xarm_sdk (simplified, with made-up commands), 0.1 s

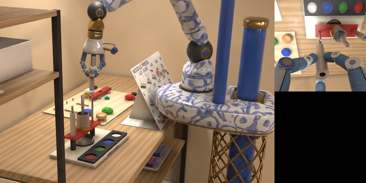R 428 306 280, 8 2 -100, 56 83 6, 14, tips 0 -14 146, 14 7 146, -13 8 145. Base. Camera -262 1713 725, 32 -90 -31, -94 -34 3
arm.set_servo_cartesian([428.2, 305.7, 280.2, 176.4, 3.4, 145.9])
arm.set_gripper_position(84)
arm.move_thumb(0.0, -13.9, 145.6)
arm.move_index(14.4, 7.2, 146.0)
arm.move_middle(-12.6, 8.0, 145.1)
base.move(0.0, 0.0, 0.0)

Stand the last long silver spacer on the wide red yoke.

arm.set_servo_cartesian([425.8, 307.4, 274.7, 176.3, 3.3, 146.1])
arm.set_gripper_position(2)
arm.move_thumb(0.0, 0.9, 137.6)
arm.move_index(-5.1, -5.2, 133.0)
arm.move_middle(4.8, -0.3, 135.2)
base.move(-0.1, 0.1, 0.0)
